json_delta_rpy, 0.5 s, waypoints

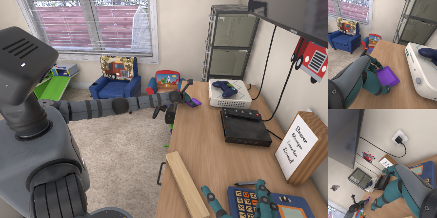R 372 -372 205, 54 84 0, 84 -54 7, 96, tips 15 -12 123, 21 106 124, 4 106 125, -13 107 122, -28 104 102. L 743 141 17, 70 -21 -69, -29 -96 -1, 38, tips 16 -11 125, 15 -83 126, 6 -44 65, -9 -41 58, -21 -41 53. Camera 153 -441 548, 45 67 -58, 82 -57 -2

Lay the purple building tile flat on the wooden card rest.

{"right": {"position": {"x": 0.1, "y": 0.1, "z": 0.0}, "rotation": {"roll": -0.1, "pitch": -0.1, "yaw": 0.0}}, "left": {"position": {"x": -1.1, "y": 0.2, "z": 6.0}, "rotation": {"roll": 0.1, "pitch": 0.0, "yaw": 0.0}, "grip": 0.24, "thumb": {"thumb_x": -0.4, "thumb_y": -10.9, "thumb_z": -0.9}, "index": {"index_x": 0.6, "index_y": 10.5, "index_z": -0.9}, "middle": {"middle_x": 0.0, "middle_y": -1.0, "middle_z": -2.4}, "ring": {"ring_x": -1.0, "ring_y": -1.2, "ring_z": -1.4}, "little": {"little_x": 0.1, "little_y": -0.5, "little_z": -1.1}}}
